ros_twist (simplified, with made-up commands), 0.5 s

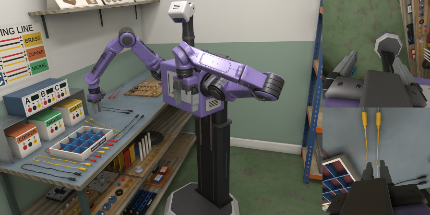R 428 -449 94, 1 0 -100, -92 -38 -1, 20. L 317 281 302, 0 0 -100, 0 -100 0, 94. Base. Camera 978 1084 714, -52 -77 -37, -81 58 -8

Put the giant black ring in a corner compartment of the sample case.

right_twist: {linear: {x: -0.180, y: -0.162, z: 0.001}, angular: {x: 0.00, y: -0.01, z: -0.10}}
right_gripper: {position: 0.020}
left_twist: {linear: {x: 0.000, y: 0.000, z: 0.000}, angular: {x: 0.00, y: 0.00, z: 0.00}}
left_gripper: {position: 0.094}
cmd_vel: {linear: {x: 0.000, y: 0.000}, angular: {z: 0.000}}
